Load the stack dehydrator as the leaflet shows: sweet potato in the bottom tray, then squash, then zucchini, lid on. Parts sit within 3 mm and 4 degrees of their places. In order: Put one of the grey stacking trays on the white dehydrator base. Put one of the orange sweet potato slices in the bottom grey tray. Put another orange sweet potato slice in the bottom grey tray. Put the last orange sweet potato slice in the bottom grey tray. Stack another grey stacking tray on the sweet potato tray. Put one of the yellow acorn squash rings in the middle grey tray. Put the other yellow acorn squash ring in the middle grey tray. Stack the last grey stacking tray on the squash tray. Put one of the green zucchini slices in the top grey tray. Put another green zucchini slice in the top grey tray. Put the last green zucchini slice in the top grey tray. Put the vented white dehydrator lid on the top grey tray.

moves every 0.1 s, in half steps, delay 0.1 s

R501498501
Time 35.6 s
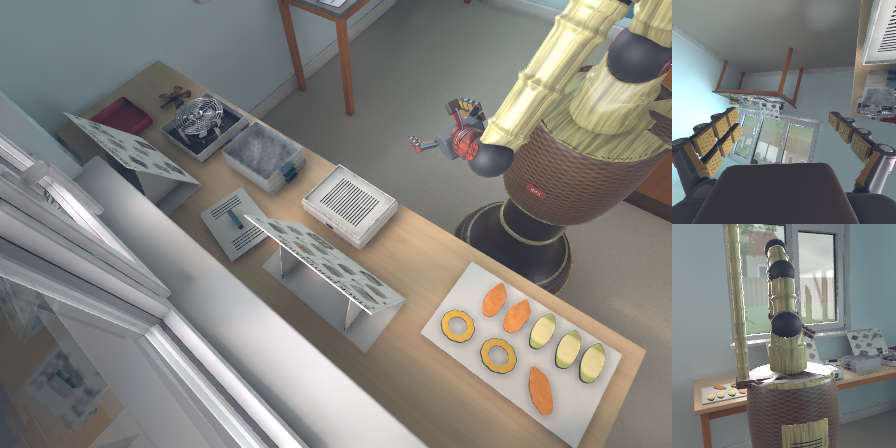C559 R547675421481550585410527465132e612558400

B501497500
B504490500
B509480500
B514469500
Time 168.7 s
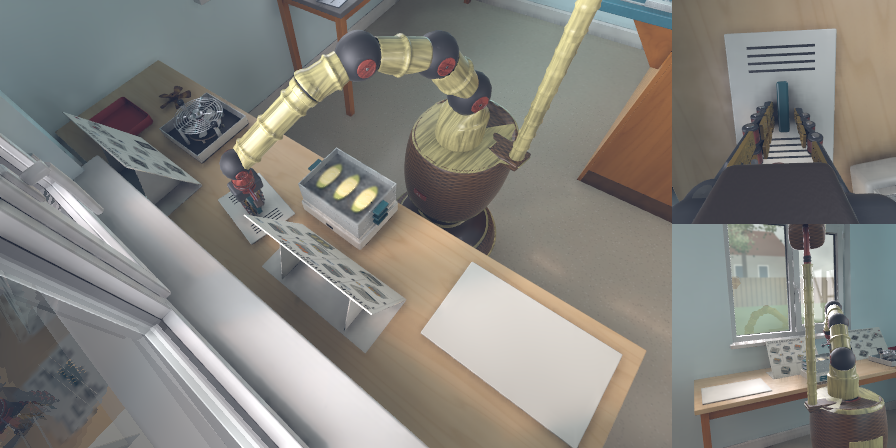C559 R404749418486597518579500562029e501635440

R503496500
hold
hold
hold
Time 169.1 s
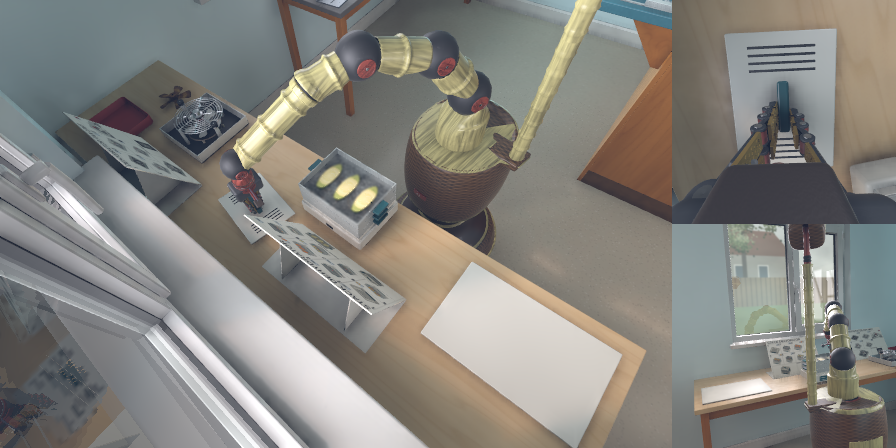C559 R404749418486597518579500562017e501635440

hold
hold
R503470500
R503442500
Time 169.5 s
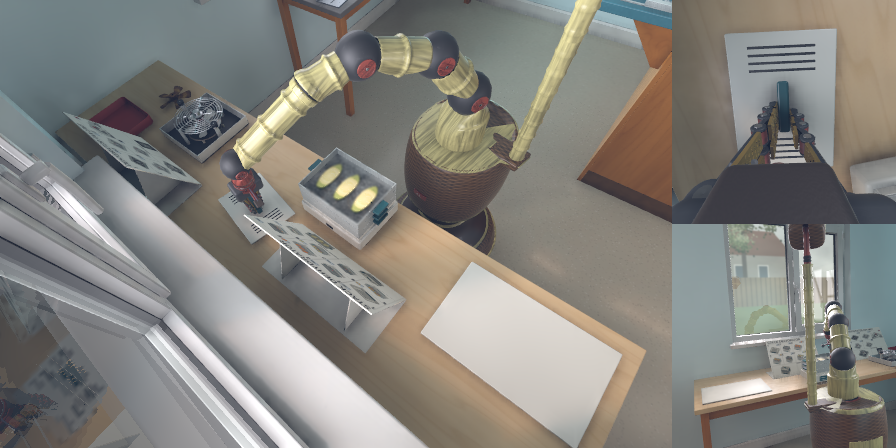C559 R404749418487597518579500562017e501635440

R500408500
R503392500
R499380499
R501382499
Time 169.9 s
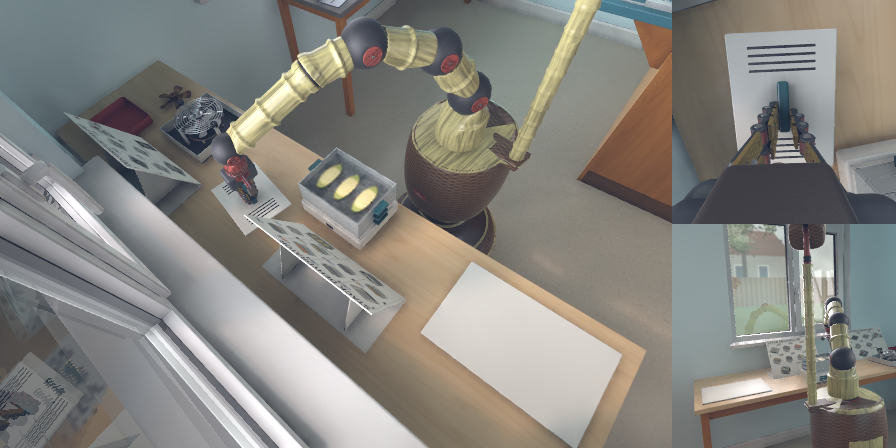C559 R404734418486597518579500562017e505629442

R504382502
R517386507500496500500
R537394512500494503500
R563410517500492503500
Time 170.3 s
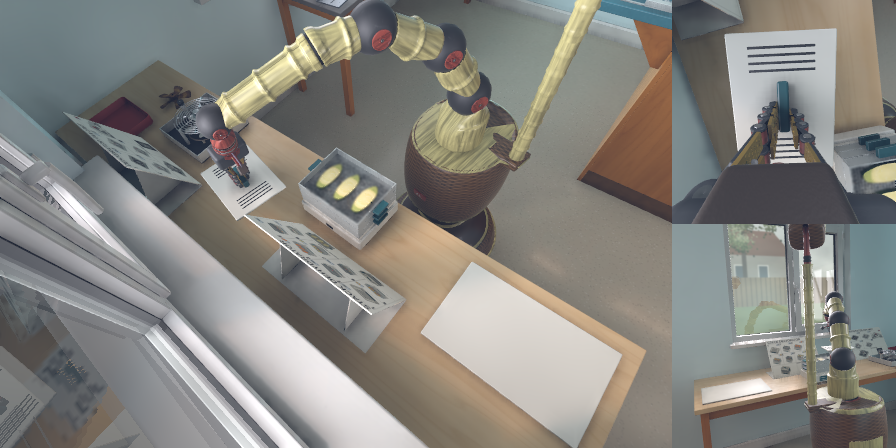C559 R405711418486598517578500562017e511621444

R590436514500490503500
R604458509501490501500
R612480503503492500500
R612488497501494499500
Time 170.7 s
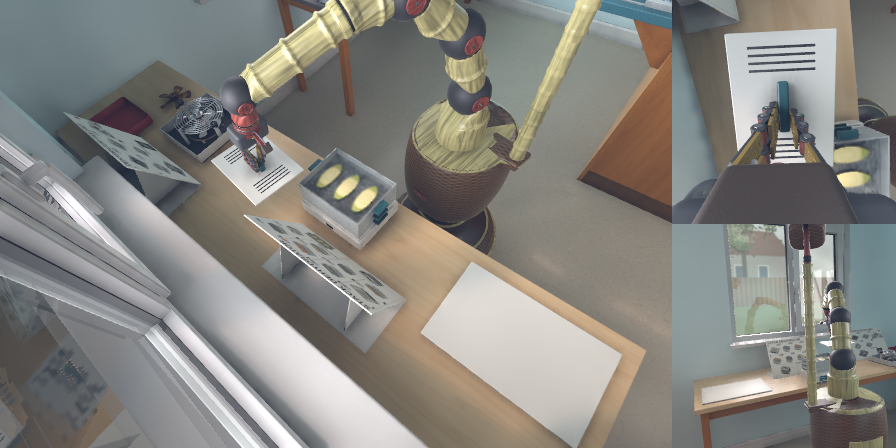C559 R424697421482597516573502568017e528608450

R614496490500494500500
R614500487500494500500
R615504482
R612508476499496499500
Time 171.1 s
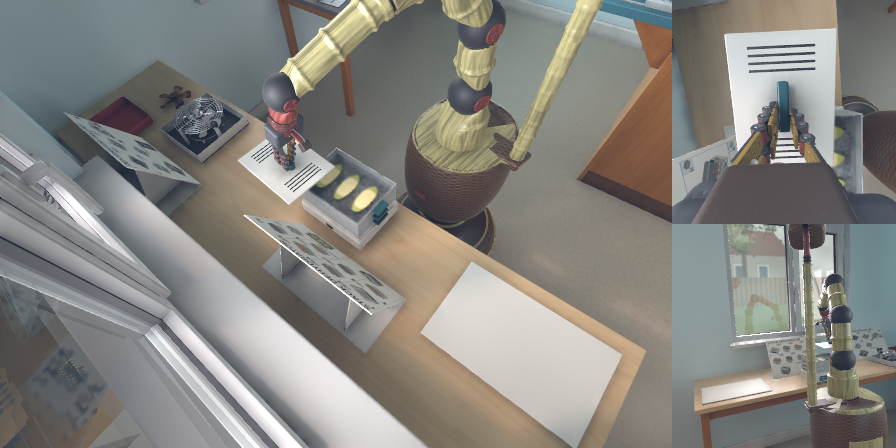C559 R447698419480597516570503571017e547599454

R608510471500494500500
R606514466500494500500
R600516460
R592520456499498499500
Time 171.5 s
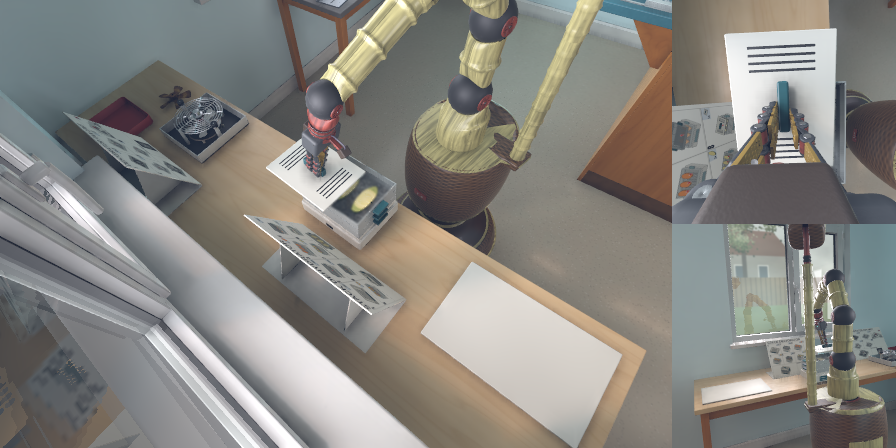C559 R469701413478596515568504574017e561595458

R570518462499498499500
R547514469
R522506483
R509500495
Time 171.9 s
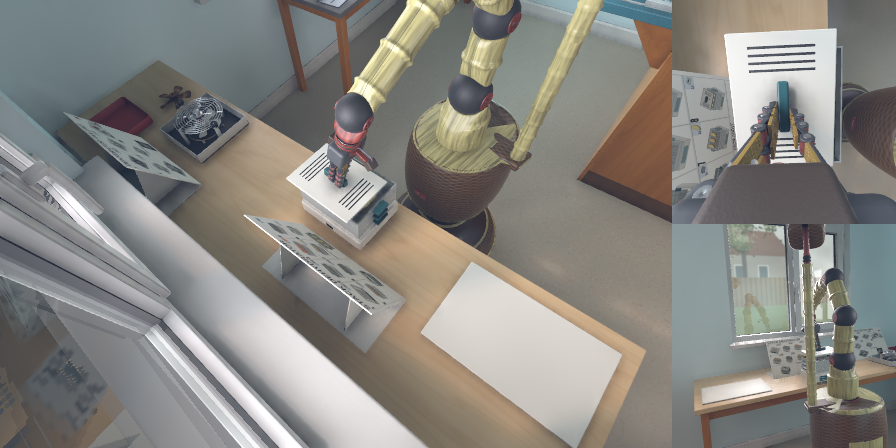C559 R482704405478597514567504574017e567595459

Re492494491
hold
hold
R504502510
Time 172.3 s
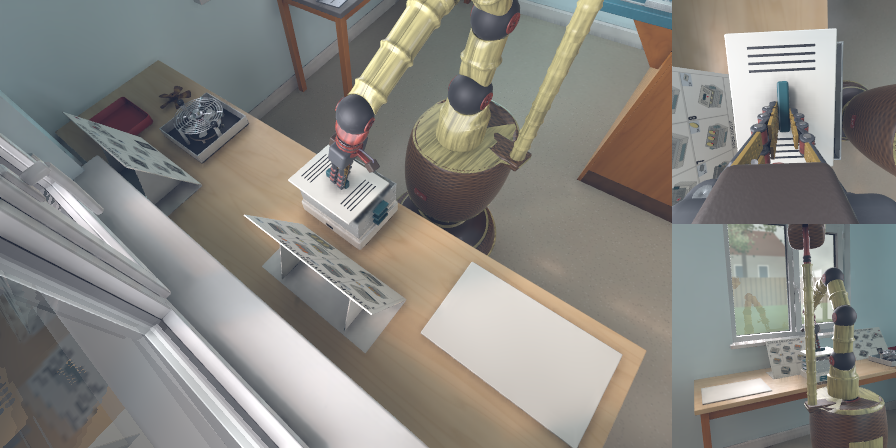C559 R482705405479597514567503574017e567594459

R509508519
R516512524
R519512518
R519512513
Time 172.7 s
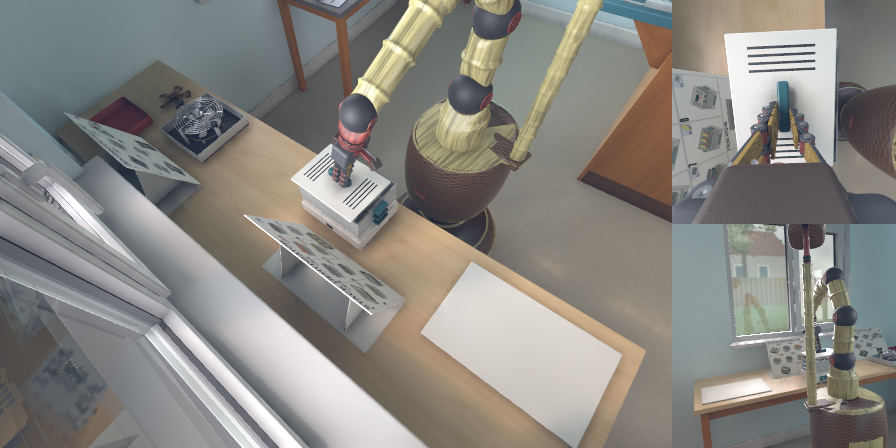C559 R484707408479597514567504574017e568594460

R515510508
R512506505
R510504502500500497500
R504504502502500496500
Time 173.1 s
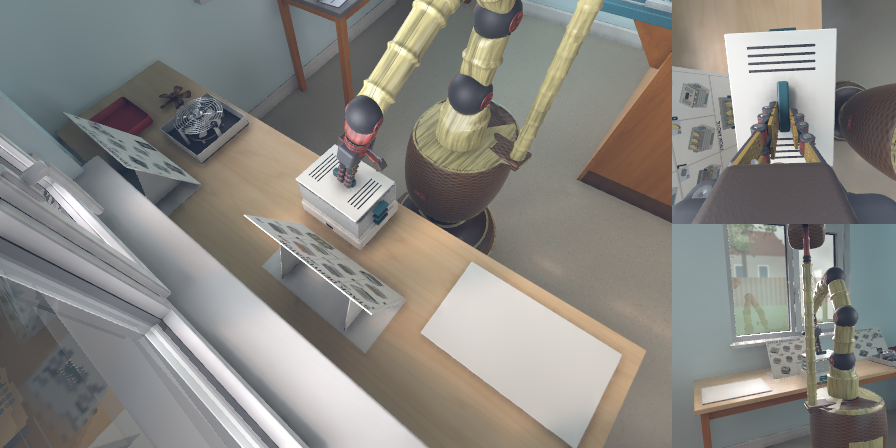C559 R487710409479597514567504574017e570594461

R500504503502500493500
R497506503502500493500
R499506501500500494500
hold
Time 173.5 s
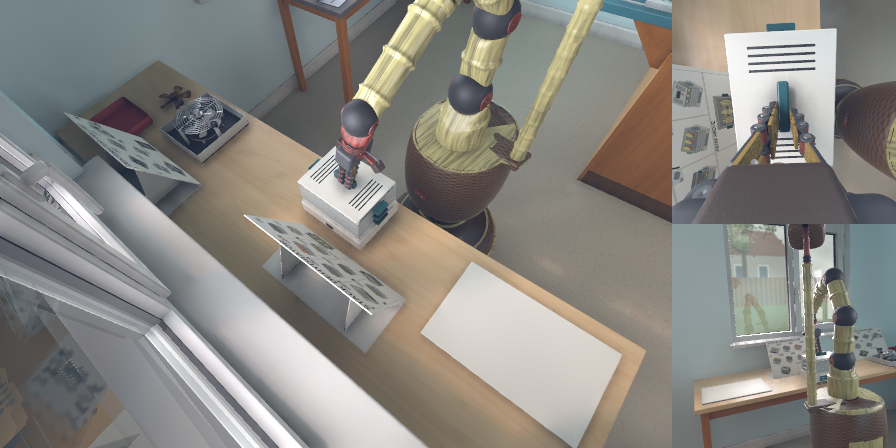C559 R487712409484597515567499574017e568595459

hold
hold
hold
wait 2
R498498504
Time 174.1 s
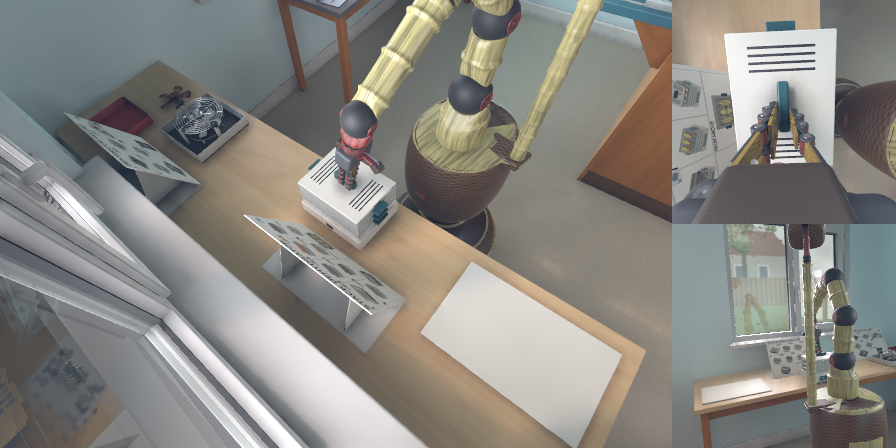C559 R487712409484598515567499574017e567595459

R497498505
hold
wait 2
R504496502
R507496502
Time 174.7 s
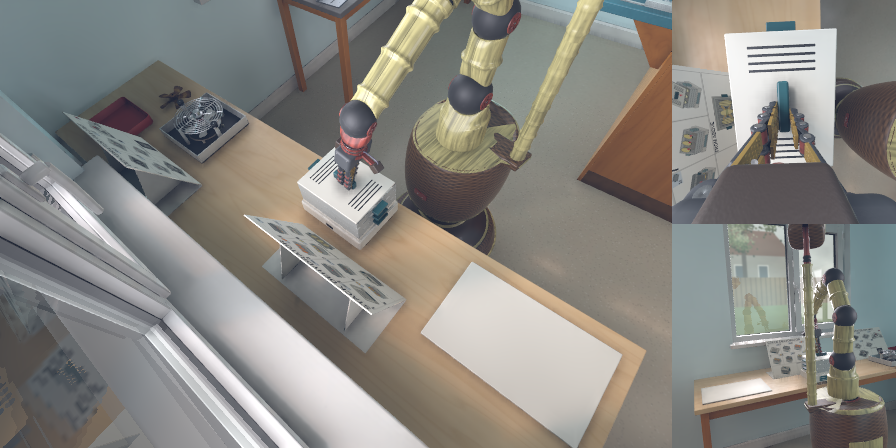C559 R487712409484597515567500574017e567595459

hold
R500498503500500500522
hold
hold
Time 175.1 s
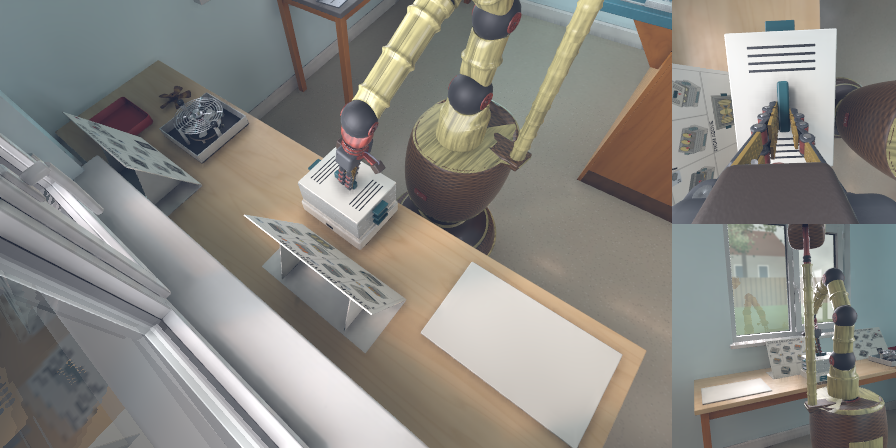C559 R487712409484597515567500574017e567595459

hold
R500498503
hold
hold
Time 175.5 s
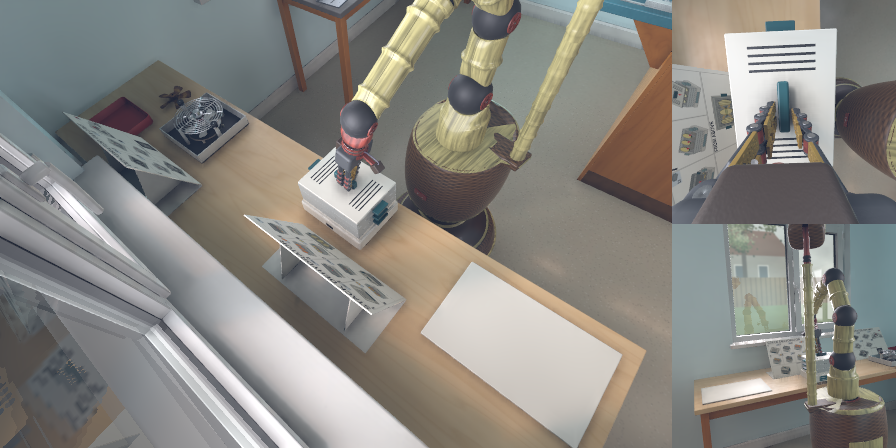C559 R487712409484597515567499574029e567595459

hold
hold
hold
R500472503
R501444504499500499540
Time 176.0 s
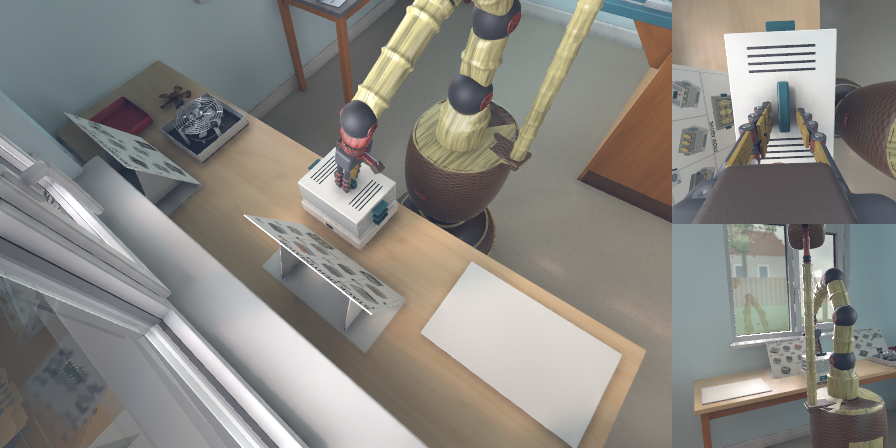C559 R487712409484597515567499574039e567595459

R511418509
R524410519500500500500
R546420531
R562440544
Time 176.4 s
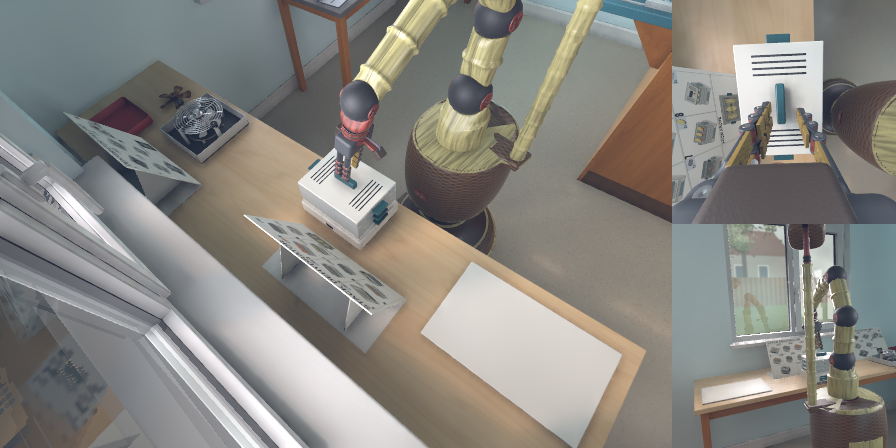C559 R489699411484598515567500574041e573592464

R562464544
R546478534
R524492519
hold
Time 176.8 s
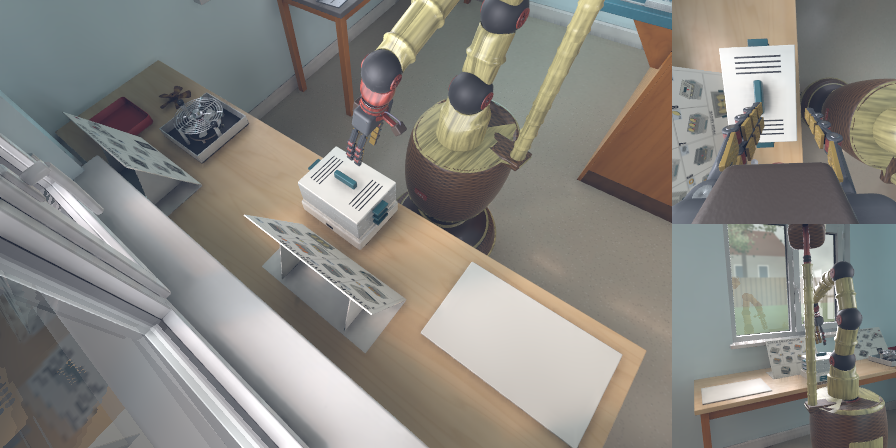C559 R500690418483598515567500575068e585591475

hold
R500498503
hold
hold
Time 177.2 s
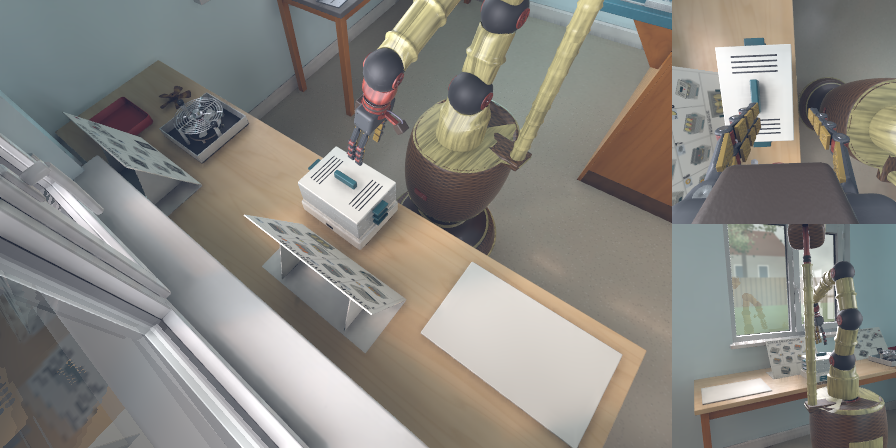C559 R502690419484598515567499574079e586591476

hold
hold
hold
hold
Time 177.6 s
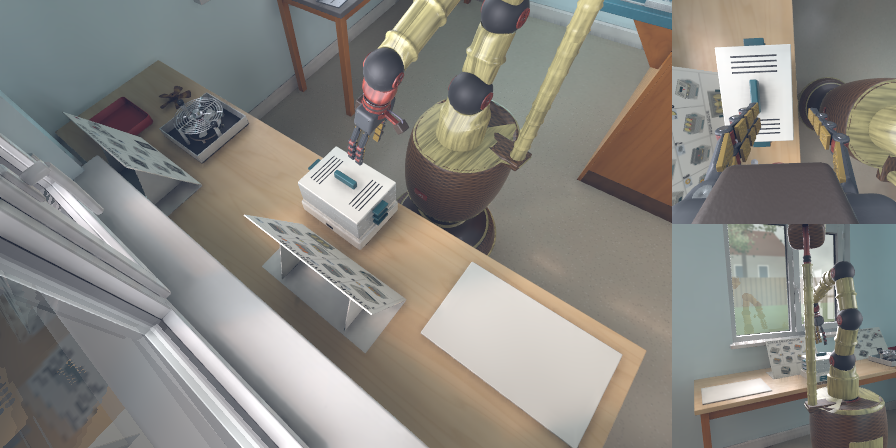C559 R502690419484598515567499574079e586591476

hold
hold
hold
hold
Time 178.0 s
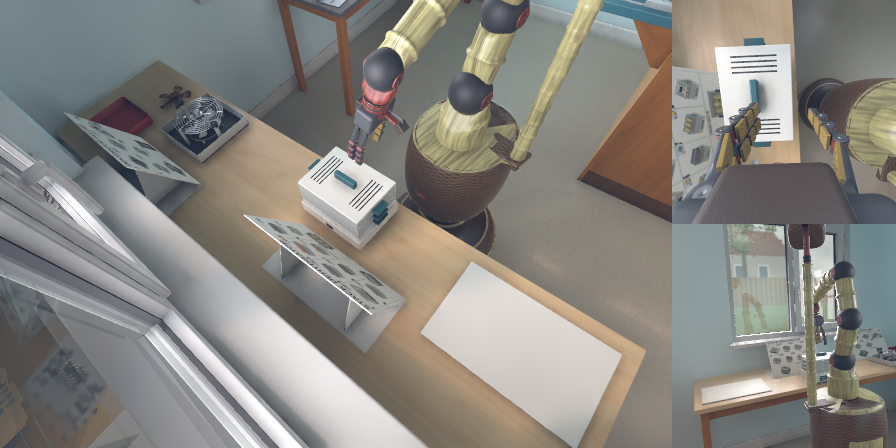C559 R502690419484598515567499574079e586591476

done
